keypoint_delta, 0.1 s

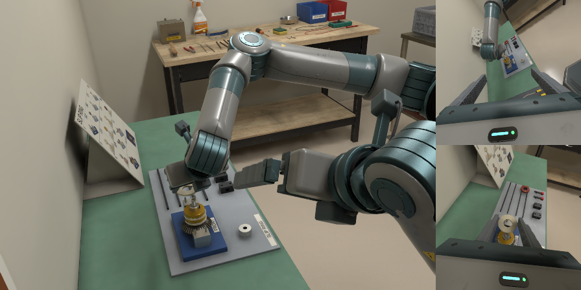R -123 536 816, -28 69 67, 92 -1 40, 55. L 70 337 478, -33 56 75, 91 40 11, 128. Base. Camera 685, -4 47 88, 100 8 0

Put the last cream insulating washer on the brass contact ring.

R496505469538499526529500493 L500500500 B500500500
